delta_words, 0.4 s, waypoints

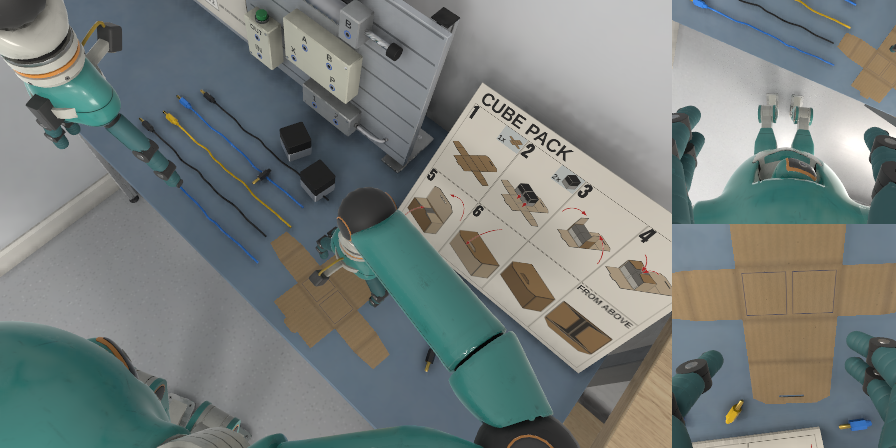R 61 733 240, 0 100 1, -65 -1 76, 99, tips 0 -59 145, 12 57 146, -12 58 146. L -239 469 299, 0 100 0, 92 0 -40, 126, tips 0 75 145, 12 -74 147, -12 -74 147. Camera 798, 4 91 41, 100 -5 0

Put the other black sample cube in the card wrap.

R left 3 up 10 away 31 tipaway 4 cw 18 tipleft 4 open 4t500498500i500503500m500502500 L right 21 down 35 away 42 tipaway 1 ccw 20 tipright 4 close 14t500491501i500506501m500507501
